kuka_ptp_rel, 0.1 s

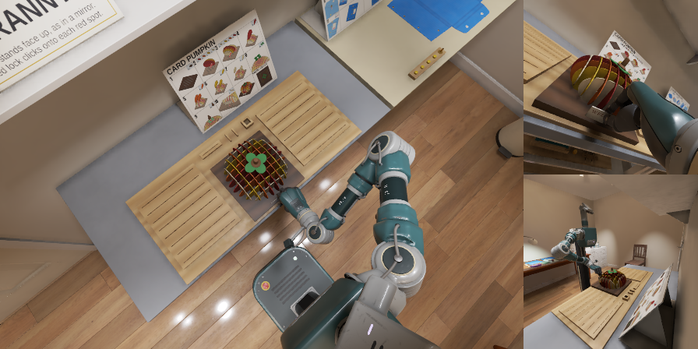R joints 61 53 -130 131 -32 -93 122, 384 -161 64, 48 -5 -88, 87 -10 48, 0, tips 15 39 125, 17 52 126, 7 44 65, -10 42 58, -22 41 53. Torso joints 763. Base. Camera 274 37 1082, 20 -19 -96, -65 -76 1

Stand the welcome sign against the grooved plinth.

PTP_REL {A1 -1.66, A2 0.12, A3 1.23, A4 -0.77, A5 -1.54, A6 -0.07, A7 -0.34}
